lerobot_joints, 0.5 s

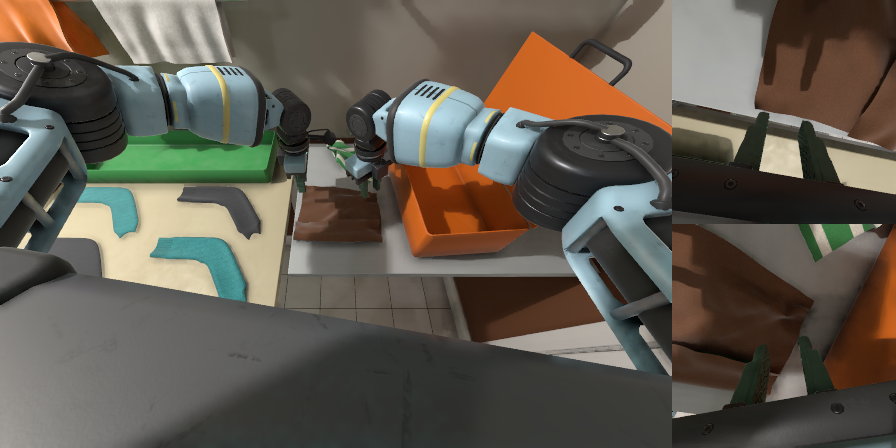R joints 115 -1 -106 56 93 -82 13, 590 -15 855, 2 -13 -99, 70 -71 11, 30. L joints 121 24 -118 74 103 -66 -34, 597 176 838, 0 0 -100, -98 -17 0, 32. Torso joints 414. Base. Head 9 57. Camera 179 11 1307, 53 9 -84, 16 -99 0
{"right_j1.pos": 114.6, "right_j2.pos": -0.8, "right_j3.pos": -106.1, "right_j4.pos": 56.0, "right_j5.pos": 92.9, "right_j6.pos": -81.5, "right_j7.pos": 12.7, "right_grip.pos": 28, "left_j1.pos": 121.2, "left_j2.pos": 23.6, "left_j3.pos": -118.2, "left_j4.pos": 73.6, "left_j5.pos": 102.8, "left_j6.pos": -66.4, "left_j7.pos": -34.0, "left_grip.pos": 29, "t1.pos": 414.4, "forward.pos": 0.0, "left.pos": 0.0, "turn_left.pos": 0.0, "pan.pos": 9.3, "tilt.pos": 57.2}

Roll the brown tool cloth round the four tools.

{"right_j1.pos": 114.1, "right_j2.pos": -1.1, "right_j3.pos": -105.8, "right_j4.pos": 54.0, "right_j5.pos": 91.5, "right_j6.pos": -81.4, "right_j7.pos": -9.1, "right_grip.pos": 28, "left_j1.pos": 120.0, "left_j2.pos": 22.4, "left_j3.pos": -117.5, "left_j4.pos": 69.9, "left_j5.pos": 103.2, "left_j6.pos": -66.9, "left_j7.pos": -36.2, "left_grip.pos": 29, "t1.pos": 413.9, "forward.pos": 0.0, "left.pos": 0.0, "turn_left.pos": 0.0, "pan.pos": 9.2, "tilt.pos": 57.2}
